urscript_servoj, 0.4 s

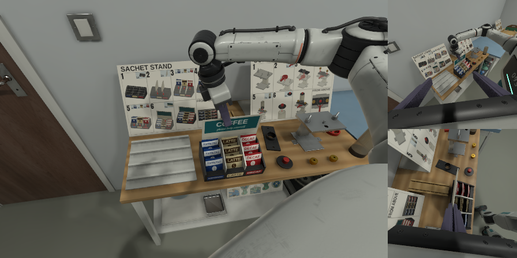R joints 100 53 -103 97 87 -103 -24, 447 -374 180, -14 -32 -94, -91 40 0, 2. L joints 68 45 -12 136 -76 89 25, 333 83 462, 34 -78 -53, -90 -43 7, 128. Torso joints 398. Base. Camera 139 -44 571, 60 -39 -70, -54 -84 0
servoj([1.7394, 0.9311, -1.7985, 1.6858, 1.5138, -1.7924, -0.4252]) # right
rq_move(251) # right
servoj([1.1824, 0.7827, -0.2085, 2.3651, -1.3187, 1.5584, 0.4317]) # left
rq_move(0) # left
set_torso([0.398])
set_base([0.000, 0.000, 0.0000])

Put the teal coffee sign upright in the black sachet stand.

servoj([1.7201, 0.9304, -1.8029, 1.6848, 1.5013, -1.7736, -0.4212]) # right
rq_move(254) # right
set_base([0.000, 0.000, -0.0003])
